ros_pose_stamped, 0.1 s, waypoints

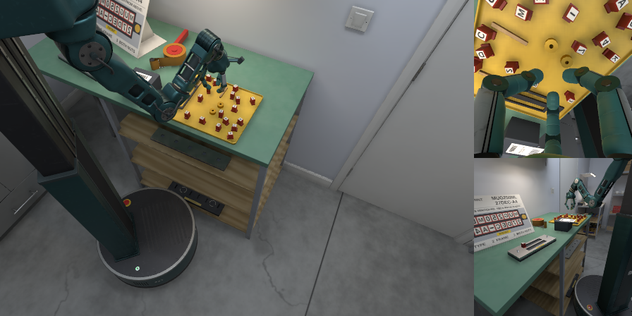R 454 163 1019, -5 -2 -100, -67 -74 5, 31, tips 0 -24 152, 20 12 153, -21 12 153. Base. Camera 195 -702 1836, 23 52 -82, 94 -34 5
pose: {position: {x: 0.4540, y: 0.1628, z: 1.0185}, orientation: {x: 0.932, y: -0.360, z: -0.020, w: 0.020}}
gripper: {position: 0.0307}
thumb: {thumb_x: 0.0000, thumb_y: -0.0236, thumb_z: 0.1523}
index: {index_x: 0.0203, index_y: 0.0117, index_z: 0.1525}
middle: {middle_x: -0.0207, middle_y: 0.0120, middle_z: 0.1525}
base: {forward: 0.0000, left: 0.0000, turn_left: 0.000}

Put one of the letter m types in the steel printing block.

pose: {position: {x: 0.4570, y: 0.0696, z: 1.0210}, orientation: {x: 0.881, y: -0.472, z: -0.005, w: 0.021}}
gripper: {position: 0.0310}
thumb: {thumb_x: 0.0000, thumb_y: -0.0234, thumb_z: 0.1523}
index: {index_x: 0.0205, index_y: 0.0119, index_z: 0.1525}
middle: {middle_x: -0.0205, middle_y: 0.0114, middle_z: 0.1524}
base: {forward: -0.0002, left: 0.0000, turn_left: -0.001}
